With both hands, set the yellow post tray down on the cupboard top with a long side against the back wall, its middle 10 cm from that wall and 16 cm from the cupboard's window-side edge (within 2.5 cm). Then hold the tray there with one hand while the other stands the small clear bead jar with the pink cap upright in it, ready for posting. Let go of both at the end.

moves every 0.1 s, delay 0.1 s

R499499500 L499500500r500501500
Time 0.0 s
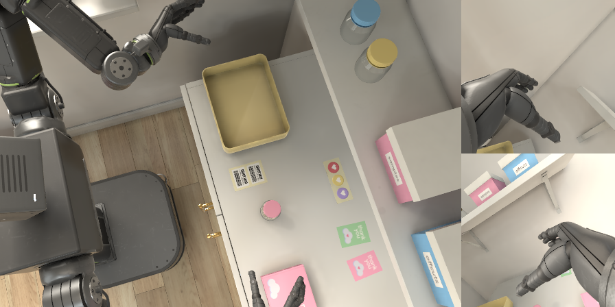C578 R523720230514525596598486489080t513490603i518589604m503590605r489590602l476588586e447764161 L484690360598515515515500401081t513510603i518411604m503411605r489410602l476412586e386662366

R497501505499500499500t500506501i500494501m500494500r500494500l500496502 L495500503499502501500t500494501i500506501m500506500r500506500l500504502
R495504512497499498500t500511501i500489501m500488500r500488500l500491504 L490502508498506503500t500489501i500511501m500512500r500512500l500509504
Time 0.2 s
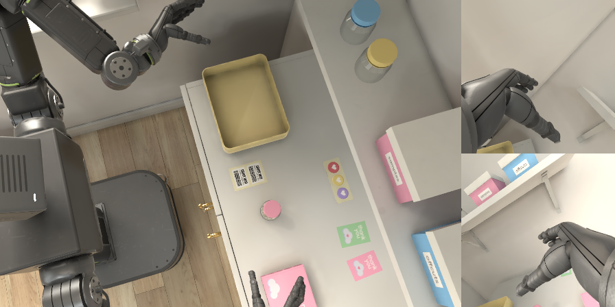C578 R523720230514525596598486489080t513490603i518589604m503589605r489590602l476588586e447764161 L484690360598515515515500401081t513510603i518411604m503411605r489411602l476412586e386662366

R492507521495498497500t500511501i500488501m500488500r500488500 L483504514497512505500t500488501i500512501m500512500r500512500e462526526
R490510529494497497500t500512500i500489500m500488500r500489500l500495502 L477506519496516507500t500488500i500511500m500512500r500512500l500505502e447537531
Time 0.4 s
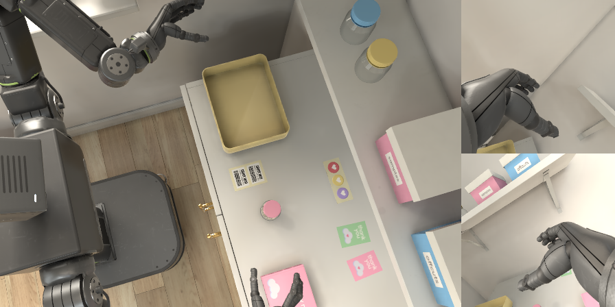C578 R522721232514526595598485490070t513498605i518580606m503581605r490581602l476582589e447764161 L482691361598517511511499401070t513502605i518420606m503419605r489419602l476418589e384663368

R488513536492497496500t500506500i500498500m500496500r500495500l501495502 L473509522495520508500t500494500i500502500m500504500r500505500l500505502e440552534
R487515540491497495500t500511500i500495500m500497500r500494500l501493502 L471512522495522508500t500489500i500505500m500503500r500505500l501507502
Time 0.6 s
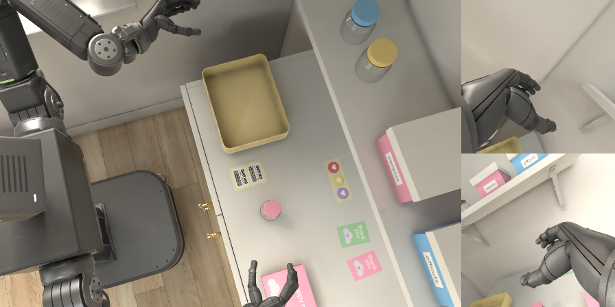C578 R520723239512531594598482493056t513505605i518574606m503574605r490574602l477578590e448764162 L477692365597522499499496400056t513495605i518426606m503426605r490426602l476422590e370673376

R486517542490496495500t500502500i500498500m500498500r500498500l500492502 L471516522495523508500t500498500i500502500m500502500r500502500l500508502
R486518543490496495500t500503500i500497500m500495500r500495500l500495501 L473519519496525507500t500497500i500503500m500505500r500504500l500505501e450576521
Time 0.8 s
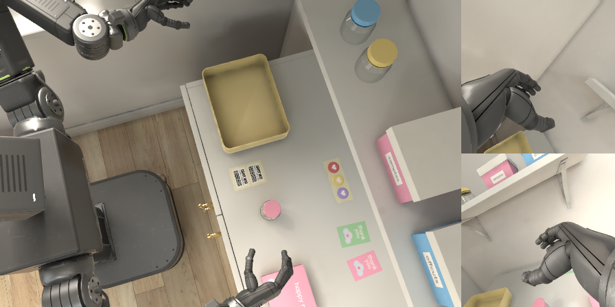C578 R518726245512535593598479496051t513509605i518572606m503574605r490572602l477573592e450763162 L472695368595527486487493401051t513490605i518428606m503427605r490428602l477427592e360686382

R486519544490496495500t500501500i500496500m500495500r500497500 L476523516497526506500i500504500m500505500r500503500e450552500
R486519543490496495500t501514499i500493500m500497500 L477527514498526505500t501486499i500506500m500503500e450525482
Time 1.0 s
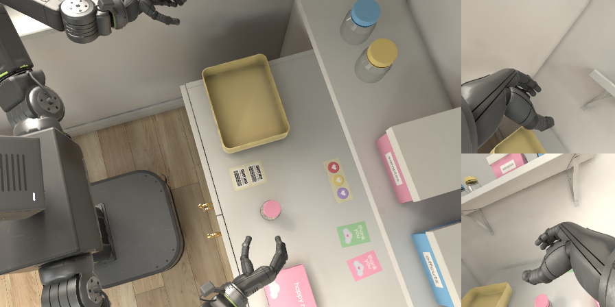C578 R516729253511540591597476499049t513509605i518571606m503570605r490570602l477571592e453764164 L469699371591530471473490404048t513491605i518429606m503430605r490430602l477429592e352696383

R485519542490496495500t500501500i500499500m500498500 L477532514499525503500t500499500i500501500
R485519542490496495500t500508499i500496499m500497499 L479537514499524501500t500492499i500504499m500503499
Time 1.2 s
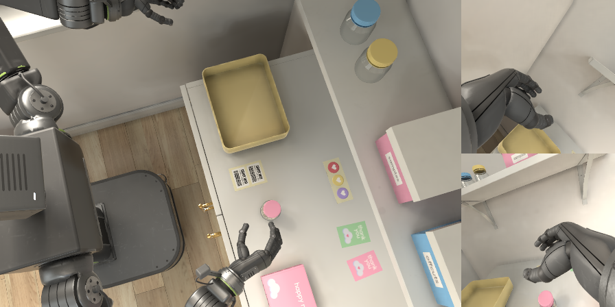C578 R514732258510544589596474502040t513515604i518567606m503569605r490569602l477571592e455764166 L466703372586532461462488408040t513485604i518432606m503431605r490431602l477429592e348698382

R485520543489496495500t499494500i500501500m500499500 L484541513501524500500t499506500i500499500m500501500
R486520544489496496500i500501500 L490544510504523499500
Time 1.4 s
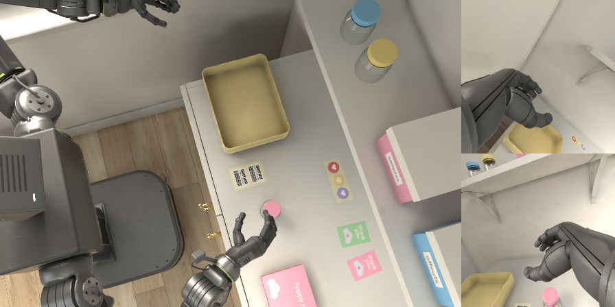C578 R511736266509550586595471506038t513516604i518566605m503567605r490569602l477571592e460767172 L462711373578533446447487416038t513484604i518433605m503433605r490431602l477429592e341700377

R486520544489495496500 L497548504507523498500
R486521543490495496500m500501500 L503551497510523498500m500499500
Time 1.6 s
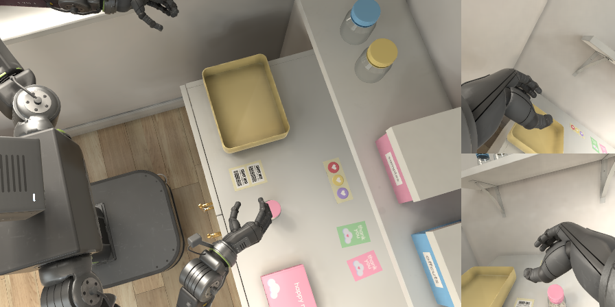C578 R509739272509554584595469510043t512512604i518568605m503568605r490569602l477571592e462768175 L461716375573533440439489421044t512488604i518432606m503432605r490431602l477429592e340703377

R485521542490495496500 L507551491513522497500
R485522541490495496500 L510550487515521497500
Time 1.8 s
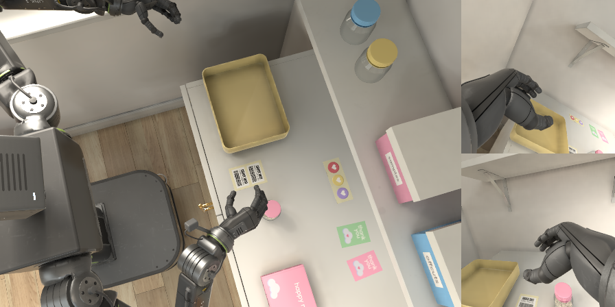C578 R507743279508558581594468514045t512511604i518568605m503568605r490569602l477571592e465771180 L461725374565535432430494429045t512489604i518432606m503432605r490431602l477429592e341712381

R485522541490495496500 L512547486517519497500
R486522541490495496500 L513545486519517497500
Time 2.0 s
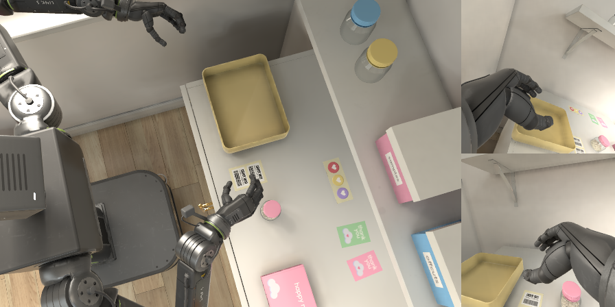C578 R505747286507563578592467518045t512510604i518568605m503569605r490569602l477571592e467773186 L463733372557539428422501438045t512489604i518432606m503431605r490431602l477429592e344718384

R486523542490495496500 L514543486521515497500
R485523541490495496500 L514540486522514497500
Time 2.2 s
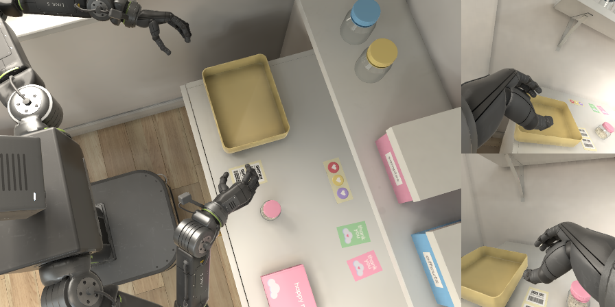C578 R502751293507567574591466523045t512510604i518568605m503569605r490569602l477571592e469775193 L465741370551546428416508446045t512489604i518432606m503431605r490431602l477429592e347722386

R485524541490495496500 L515538485523512498500
R485523540490494497500 L515536485524511498500
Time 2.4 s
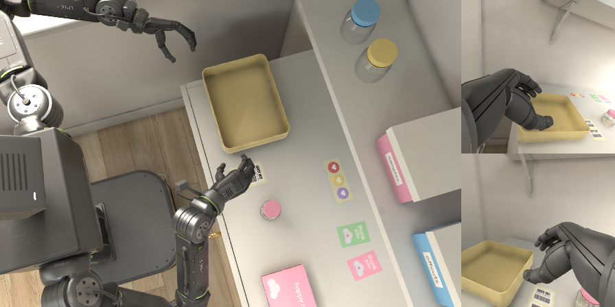C578 R500755300506571570590465527045t512510604i518568605m503569605r490569602l477571592e470776199 L468748368547554430413516454045t512489604i518432606m503431605r490431602l477429592e351723389

R485524540490494497500 L515534485524510498500
R485524540490494497500 L515532485524509499500
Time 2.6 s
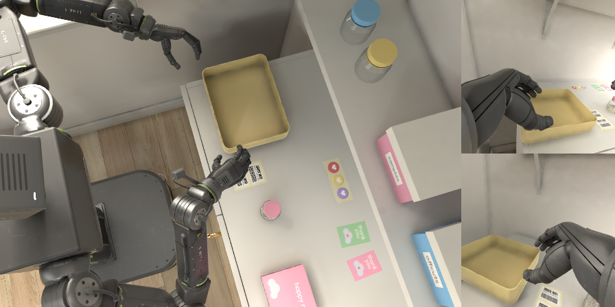C578 R497760308505576565588465533045t512510604i518568605m503569605r490569602l477571592e472778208 L471755365542565437410524464045t512489604i518432606m503431605r490431602l477429592e358723392

R486525539490494497500e504501534 L515531485524508500500
R486524538491495497500e503500533 L515531485524507500500
